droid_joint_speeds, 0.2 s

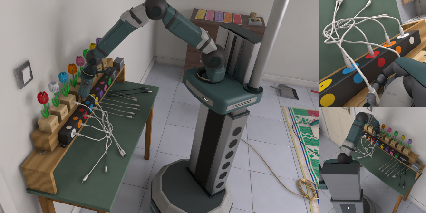R joints 28 48 90 21 -92, 587 -312 243, 0 -68 -74, 54 62 -57, 0, tips 19 37 104, 19 55 108, 6 45 63. Torso joints 730. Base. Camera 878 855 1040, -44 -68 -59, -86 50 7

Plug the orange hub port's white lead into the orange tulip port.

[-0.03, -0.14, 0.26, -0.15, 0.00, 1.00, 0.000, 0.000, 0.000, 0.000, 0.000, 0.000, 0.000, 0.000, 0.000, 0.000, 0.000, 0.000, 0.00]
